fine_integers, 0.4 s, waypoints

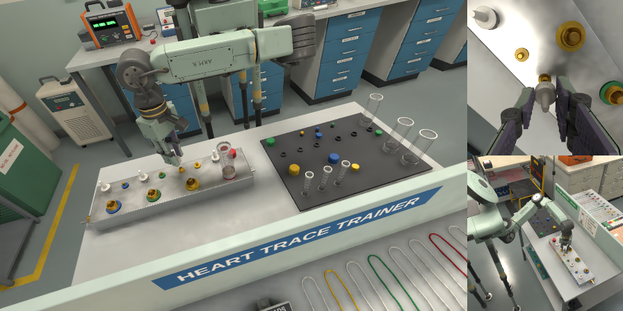R 581 -272 115, 0 0 -100, 76 -65 0, 24. Base. Camera 1040 -175 521, -69 11 -71, 26 96 -11
58096,-27176,11489,28530,13132,-25,2388,0,0,0

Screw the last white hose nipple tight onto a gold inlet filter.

58117,-27078,8993,29573,10627,-34,1430,-14,-14,0
